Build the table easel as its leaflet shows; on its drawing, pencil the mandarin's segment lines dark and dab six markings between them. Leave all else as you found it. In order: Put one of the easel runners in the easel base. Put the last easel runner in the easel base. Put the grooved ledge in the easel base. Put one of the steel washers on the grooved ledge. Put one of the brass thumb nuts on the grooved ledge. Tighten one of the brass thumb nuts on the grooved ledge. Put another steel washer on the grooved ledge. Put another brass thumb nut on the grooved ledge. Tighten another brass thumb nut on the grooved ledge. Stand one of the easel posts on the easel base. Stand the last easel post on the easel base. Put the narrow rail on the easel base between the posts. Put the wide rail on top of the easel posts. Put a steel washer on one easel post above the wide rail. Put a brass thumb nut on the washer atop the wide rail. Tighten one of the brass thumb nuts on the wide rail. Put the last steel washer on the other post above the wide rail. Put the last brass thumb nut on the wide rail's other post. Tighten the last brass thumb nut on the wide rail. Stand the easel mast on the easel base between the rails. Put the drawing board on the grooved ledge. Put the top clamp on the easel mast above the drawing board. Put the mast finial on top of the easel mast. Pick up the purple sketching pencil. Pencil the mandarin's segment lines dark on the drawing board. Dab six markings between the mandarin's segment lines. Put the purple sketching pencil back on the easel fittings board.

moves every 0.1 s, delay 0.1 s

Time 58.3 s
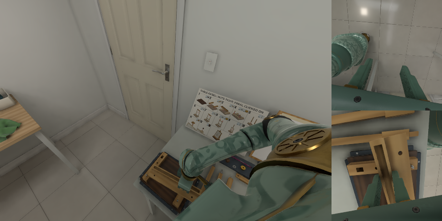C542 R522666307500600500449500414022e588583318 L372601239500600500429500571054e379550166 E465542

R495507507501504501500
R498503503
hold
R500500500500500500500
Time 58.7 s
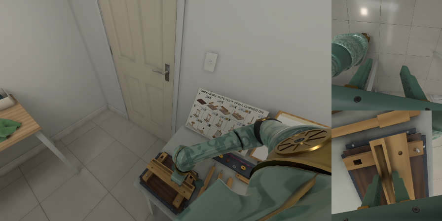C542 R518669312500600500442500419022e585586319 L372601239500600500429500571054e378550166 E465542

hold
hold
R488502488500500501500
R477505479
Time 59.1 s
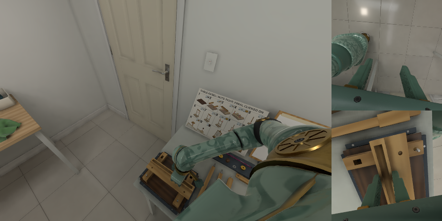C542 R518670312500600500441500419022e584586319 L372601239500600500429500571054e378550166 E465542

R479504482500500501500
R490501491
R498500497
R500500499
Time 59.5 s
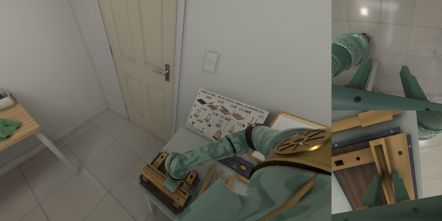C542 R511671306499600500441500419022e579591317 L372602239500600500429500571054e379550166 E465542

hold
hold
hold
R500500500
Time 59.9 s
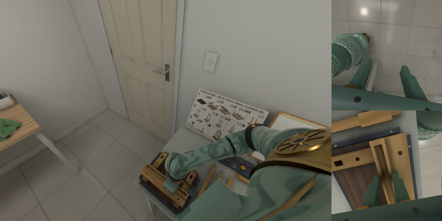C542 R511671306499600500441499419022e579591317 L372602239500600500429500571054e379550166 E465542

hold
R500502500
R500504500
R500505500
R500505500
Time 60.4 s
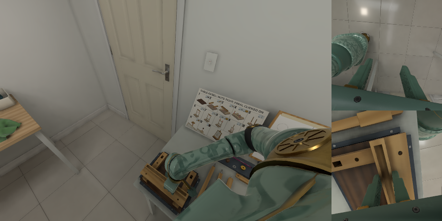C542 R511673306499600500441499419022e579592317 L372602239500600500429500571054e379550166 E465542

R500505500
R500505500
R500505499
R501505499499501500500
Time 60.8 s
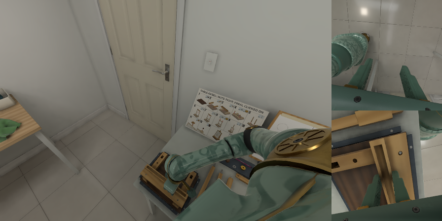C542 R510675306499600500441499419022e578593316 L372602239500600500429500571054e378550166 E465542

R501505500
R500505500
R500505500
R500504500
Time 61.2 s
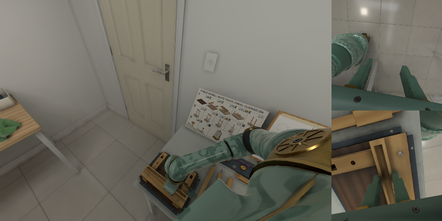C542 R510678306499600499441499419022e577594316 L372602239500600500429500571054e378550166 E465542

R501504500
R500499500
hold
hold
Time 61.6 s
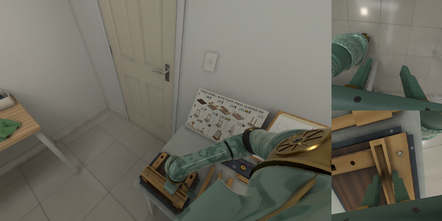C542 R510678306499600499441499419022e577594316 L372602239500600500429500571054e378550166 E465542

hold
hold
R500500500500500500514
hold
hold
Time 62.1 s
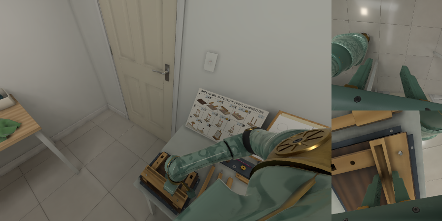C542 R510678306499600499441499419025e577594316 L372601239500600500429500571054e378550166 E465542

hold
R502495501
R505482504500501500500
R513476511500504500500
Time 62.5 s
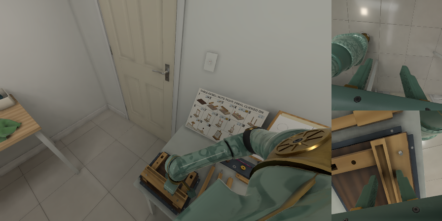C542 R511676306499600499441499419036e578593316 L372602239500600500429500571054e379550166 E465542

R527483523500508500500
R538494532500511500497
R542500536500512500500
R543503536500512499500
